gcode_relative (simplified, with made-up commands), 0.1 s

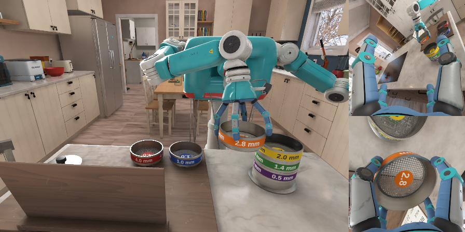R 571 -50 175, 30 11 -95, 87 -44 23, 110, tips 0 -63 124, 62 0 124, 0 61 124, -62 0 124. L 416 401 339, 47 -88 -9, -88 -47 -3, 126, tips 0 73 123, 73 0 123, 0 -73 123, -73 0 123. Base. Camera 1006 -193 375, -93 -7 -35, -7 100 0

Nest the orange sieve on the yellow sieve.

T1 G91 G1 X-6.8 Y22.9 Z1.3 A-0.1 B0.1 C0.5 S95.6
